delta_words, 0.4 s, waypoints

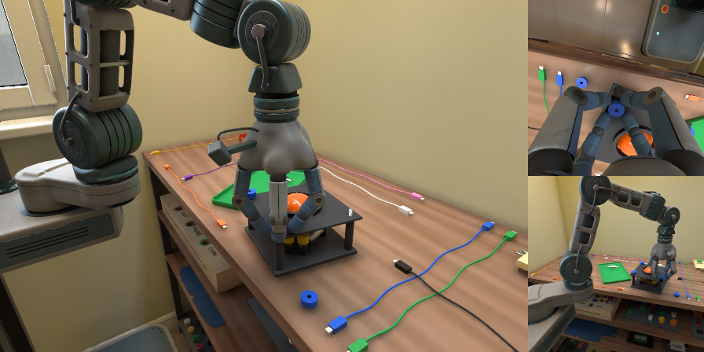R 14 249 414, 0 100 0, 3 0 100, 29, tips 0 -23 157, 23 0 158, 0 24 157, -24 0 158. Base. Camera 345, -1 38 92, 100 3 0

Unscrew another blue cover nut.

R away 1 cw 52 open 3t500498500i502500499m500501500r497500500 B500500500
